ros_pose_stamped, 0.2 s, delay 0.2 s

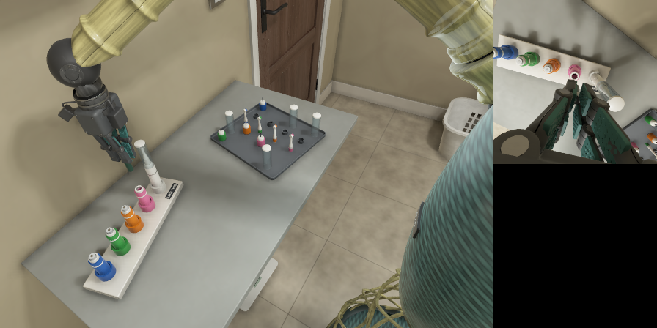R 826 57 234, -1 0 -100, 19 -98 0, 8. Base. Camera 290 367 724, 37 -59 -72, -88 -46 -7
pose: {position: {x: 0.8263, y: 0.0569, z: 0.2341}, orientation: {x: 0.996, y: 0.094, z: -0.005, w: 0.002}}
gripper: {position: 0.0077}
base: {forward: 0.0000, left: 0.0000, turn_left: 0.000}

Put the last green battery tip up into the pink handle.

pose: {position: {x: 0.8267, y: 0.0596, z: 0.2009}, orientation: {x: 0.996, y: 0.094, z: -0.002, w: 0.000}}
gripper: {position: 0.0000}
